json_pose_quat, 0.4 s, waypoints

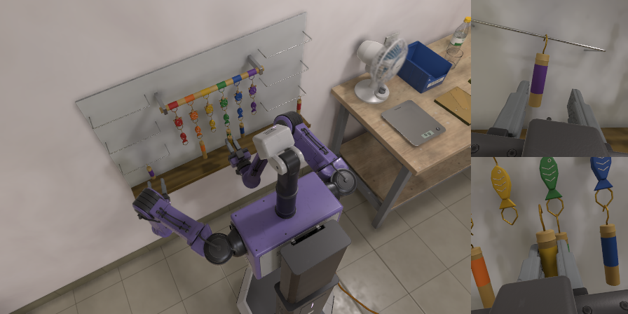R 575 -41 195, 96 -2 26, -2 -100 0, 21. L 587 345 126, 93 -26 26, -27 -96 0, 51. Base. Camera -372 308 1445, 55 -21 -81, -47 -88 -9
{"right": {"position": [0.575, -0.041, 0.195], "rotation": [0.007, 0.607, -0.006, 0.794], "gripper": 0.021}, "left": {"position": [0.587, 0.345, 0.126], "rotation": [0.109, 0.604, -0.084, 0.785], "gripper": 0.051}, "base": [0.000, 0.000, 0.000]}

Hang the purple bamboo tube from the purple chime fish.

{"right": {"position": [0.592, 0.009, 0.195], "rotation": [0.006, 0.608, -0.005, 0.794], "gripper": 0.016}, "left": {"position": [0.637, 0.343, 0.142]}}
